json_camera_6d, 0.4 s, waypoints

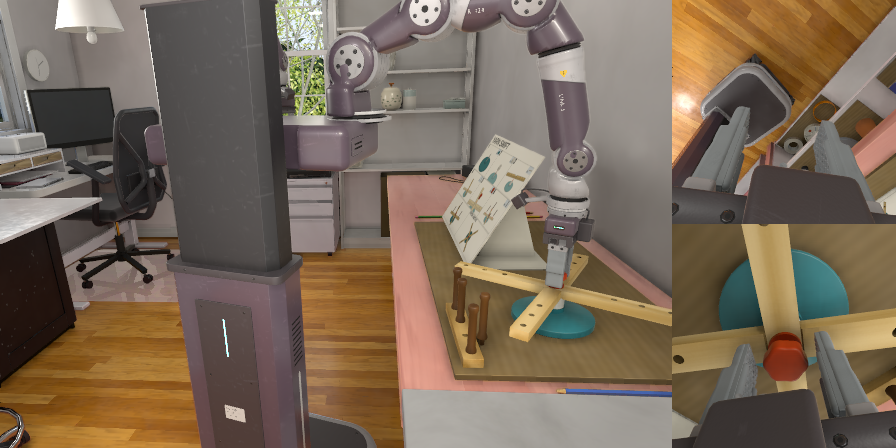R 423 97 857, 3 95 30, -60 26 -75, 50. L -173 -270 1406, 4 95 30, 94 -14 31, 56. Base. Camera 472, -4 -95 -30
{"right": {"position": [0.423, 0.097, 0.857], "rotation": [0.796, 0.161, -0.584, -0.605, 0.256, -0.754], "gripper": 0.050}, "left": {"position": [-0.173, -0.270, 1.406], "rotation": [-0.338, -0.270, 0.902, 0.940, -0.135, 0.312], "gripper": 0.056}, "base": [0.000, 0.000, 0.000]}

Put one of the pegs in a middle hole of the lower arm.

{"right": {"position": [0.410, 0.065, 0.842], "rotation": [0.770, 0.171, -0.615, -0.637, 0.249, -0.729], "gripper": 0.050}, "left": {"position": [-0.173, -0.270, 1.406], "rotation": [-0.338, -0.269, 0.902, 0.940, -0.136, 0.312], "gripper": 0.056}, "base": [0.000, 0.000, 0.000]}
